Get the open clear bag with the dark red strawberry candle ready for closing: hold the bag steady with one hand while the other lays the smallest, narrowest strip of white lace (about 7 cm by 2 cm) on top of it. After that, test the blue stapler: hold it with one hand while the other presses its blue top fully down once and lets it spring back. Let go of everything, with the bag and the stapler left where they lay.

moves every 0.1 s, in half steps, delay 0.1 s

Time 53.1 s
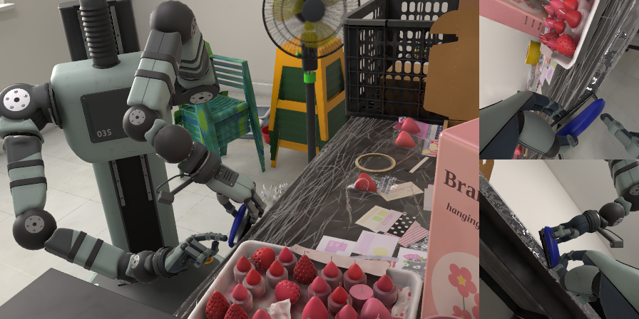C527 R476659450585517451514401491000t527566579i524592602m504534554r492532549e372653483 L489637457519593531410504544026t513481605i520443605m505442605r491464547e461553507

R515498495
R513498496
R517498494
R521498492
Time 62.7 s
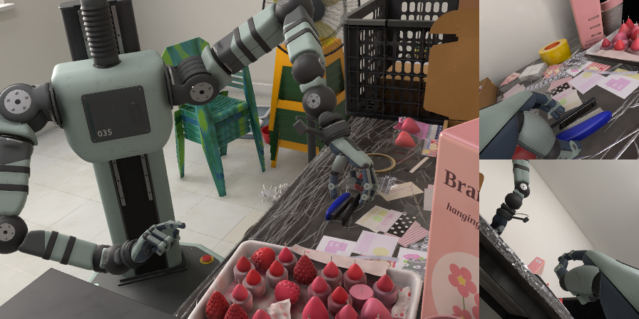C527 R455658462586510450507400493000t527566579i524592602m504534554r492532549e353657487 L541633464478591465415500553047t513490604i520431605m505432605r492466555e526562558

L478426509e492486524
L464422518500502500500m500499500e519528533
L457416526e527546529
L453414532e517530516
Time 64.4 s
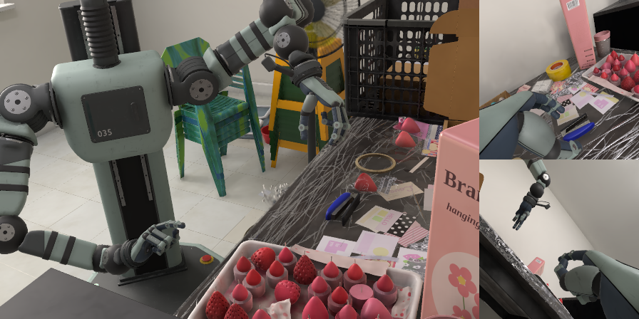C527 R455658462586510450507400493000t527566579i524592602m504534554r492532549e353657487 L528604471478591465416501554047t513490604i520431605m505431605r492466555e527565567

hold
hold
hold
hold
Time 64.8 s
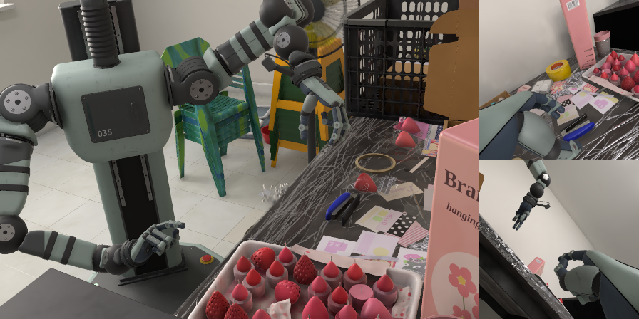C527 R455658462586510450507400493000t527566579i524592602m504534554r492532549e353657487 L528604471478591465416501554047t513490604i520431605m505431605r492466555e527565567

hold
hold
hold
hold
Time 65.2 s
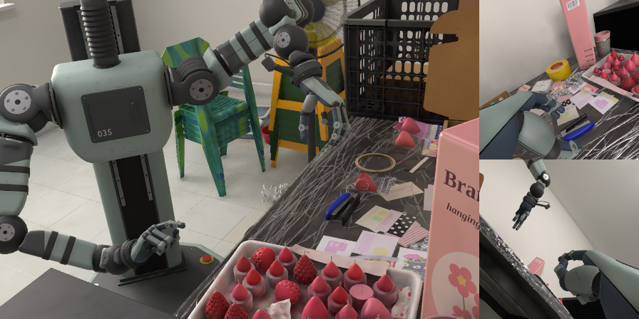C527 R455658462586510450507400493000t527566579i524592602m504534554r492532549e353657487 L528604471478591465416501554047t513490604i520431605m505431605r492466555e527565567

done
